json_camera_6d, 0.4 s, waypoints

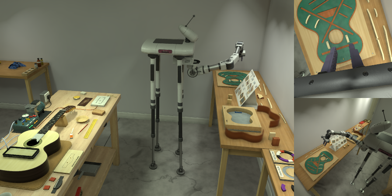R 1051 -431 3132, 24 64 73, 95 0 -32, 29. Base. Camera 1256, -1 -90 -43
{"arm": {"position": [1.051, -0.431, 3.132], "rotation": [0.204, -0.768, 0.607, 0.949, 0.003, -0.315], "gripper": 0.029}, "base": [0.000, 0.000, 0.000]}

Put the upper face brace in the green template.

{"arm": {"position": [1.052, -0.429, 3.131], "rotation": [0.205, -0.769, 0.606, 0.949, 0.005, -0.315], "gripper": 0.029}, "base": [0.038, -0.036, 0.005]}
